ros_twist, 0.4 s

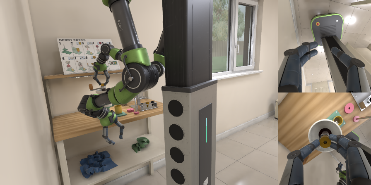R 546 -5 1134, 11 -13 -99, -77 -64 0, 22, tips 0 -20 145, 12 19 146, -12 19 146. L 225 152 873, -19 -17 -97, -20 -96 20, 34, tips 0 26 145, 12 -25 146, -12 -25 146. Base. Camera -421 602 1255, 70 -69 -18, -71 -70 -7

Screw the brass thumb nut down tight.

right_twist: {linear: {x: 0.000, y: 0.000, z: 0.000}, angular: {x: -0.01, y: 0.01, z: -0.01}}
right_gripper: {position: 0.007}
right_thumb: {thumb_x: 0.000, thumb_y: -0.006, thumb_z: 0.002}
right_index: {index_x: 0.000, index_y: 0.004, index_z: 0.002}
right_middle: {middle_x: 0.000, middle_y: 0.005, middle_z: 0.001}
left_twist: {linear: {x: 0.000, y: 0.000, z: 0.000}, angular: {x: 0.00, y: 0.00, z: 0.00}}
left_gripper: {position: 0.034}
left_thumb: {thumb_x: 0.000, thumb_y: 0.000, thumb_z: 0.000}
left_index: {index_x: 0.000, index_y: 0.000, index_z: 0.000}
left_middle: {middle_x: 0.000, middle_y: 0.000, middle_z: 0.000}
cmd_vel: {linear: {x: 0.000, y: 0.000}, angular: {z: 0.000}}
